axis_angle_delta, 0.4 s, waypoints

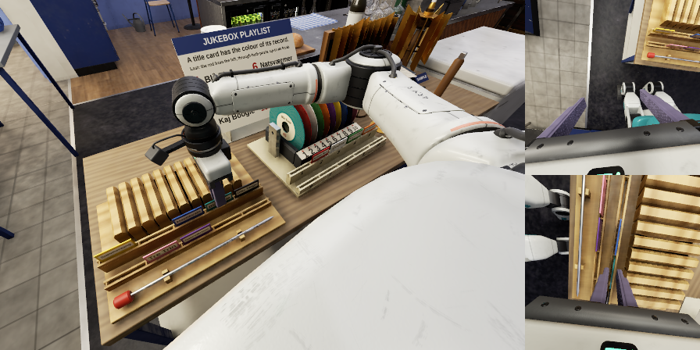R 435 -169 861, 0 0 -100, 99 -15 0, 18. L 270 280 1062, 0 0 -100, 12 -99 0, 128. Base. Head -41 49. Camera 129 -51 1296, 50 -43 -75, -65 -76 0

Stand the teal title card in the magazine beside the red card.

right position: 0.0 0.0 -0.6; gripper: 0.0
left position: 0.0 0.0 0.0
base: 0.0 0.0 0.0
head: 0.0 -0.1
